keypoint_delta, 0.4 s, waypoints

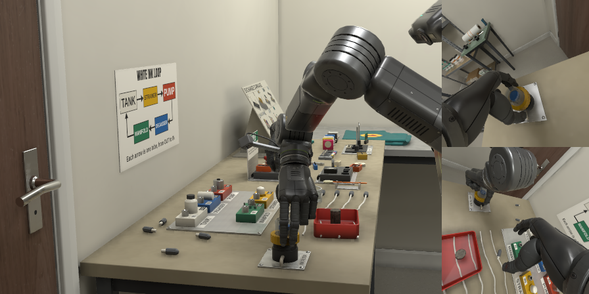R 161 292 1447, 0 100 0, -83 0 -56, 80, tips 15 -1 125, 24 94 125, 6 94 126, -10 40 66, -22 39 60. L 122 388 1211, -6 100 -1, 1 1 100, 61, tips 15 -9 124, 24 -84 126, 6 -84 125, -10 -40 66, -22 -40 58. Base. Camera 445, 0 17 99, 100 2 0

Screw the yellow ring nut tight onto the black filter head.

R500500500496499497503499502t500500500i500500500m500500500r500500500l500500500 L499500499502500490498500511t500494500i500505500m500505500r500499500l501501502 B500500500
